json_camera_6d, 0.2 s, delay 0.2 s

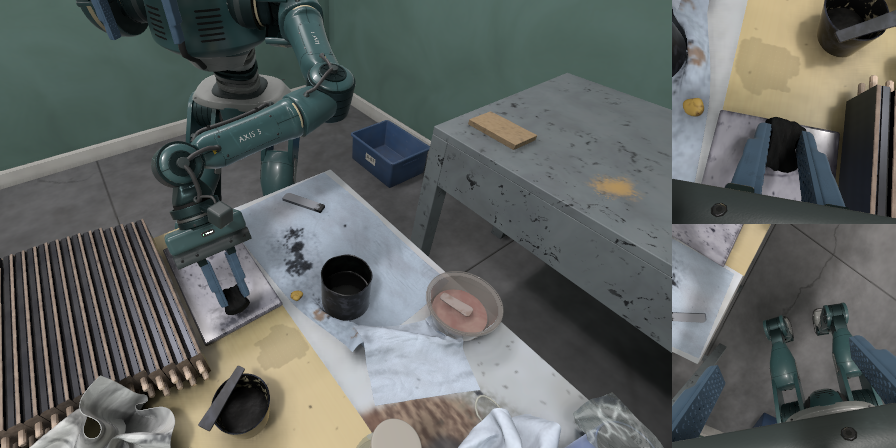R -324 -324 612, 0 71 70, -98 -13 14, 110. L -162 108 564, 30 92 26, -84 38 -38, 24. Camera 532, 0 -71 -70
{"right": {"position": [-0.324, -0.324, 0.612], "rotation": [-0.189, 0.692, -0.697, -0.982, -0.130, 0.137], "gripper": 0.110}, "left": {"position": [-0.162, 0.108, 0.564], "rotation": [0.451, 0.098, -0.887, -0.840, 0.382, -0.385], "gripper": 0.024}}

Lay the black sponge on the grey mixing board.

{"right": {"position": [-0.324, -0.324, 0.611], "rotation": [-0.190, 0.691, -0.697, -0.982, -0.131, 0.138], "gripper": 0.110}, "left": {"position": [-0.178, 0.096, 0.605], "rotation": [0.452, 0.099, -0.887, -0.839, 0.384, -0.385], "gripper": 0.024}}
